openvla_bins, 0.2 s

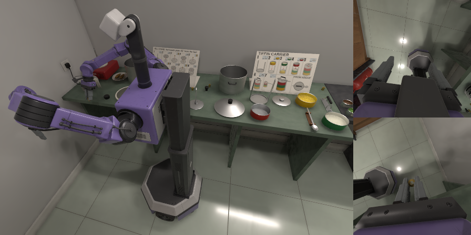R -621 -138 1246, -14 92 36, -88 -28 37, 16. L -640 61 894, 6 72 69, 25 -68 69, 94. Base. Camera 871, -6 -72 -69

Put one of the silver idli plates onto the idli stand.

128 128 128 128 128 128 0 128 128 128 128 128 128 255 80 128 128
